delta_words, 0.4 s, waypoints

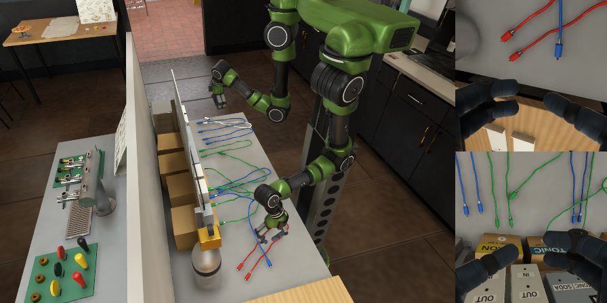R -66 879 1358, 4 98 -17, 44 -17 -88, 23, tips 0 -21 130, 12 20 130, -12 19 130. L 142 1048 641, -22 95 -23, 94 27 20, 23, tips 0 21 130, 12 -20 131, -12 -19 130. Base. Camera 1229, -1 66 75, 100 2 0

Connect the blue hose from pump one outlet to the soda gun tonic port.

R right 0 close 1t500499500i500500500m500500500 L right 13 down 149 away 4 tipaway 9 ccw 5 tipright 14 close 1t500500500i500500500m500500500 B500500500
